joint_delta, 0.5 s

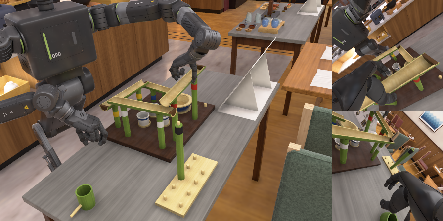R joints 50 50 -58 118 61 -64 11, 419 -127 180, 0 0 -100, 65 76 0, 37, tips 15 21 125, 24 72 126, 6 73 125, -10 41 66, -22 39 59. L joints 101 37 -112 63 126 -113 -137, 454 306 267, -5 7 -100, 96 26 -3, 57, tips 15 -11 124, 24 -83 126, 6 -83 125, -10 -40 63, -22 -40 57. Torso joints 326. Base. Camera 1198 -459 801, -63 55 -54, 69 72 -6

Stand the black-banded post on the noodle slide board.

R500500500500501500500500t500500500i500500500m500500500r500500500l500500500 L553511522493616532721485t500495500i500510500m500510500r500500503l501501503 B500500500
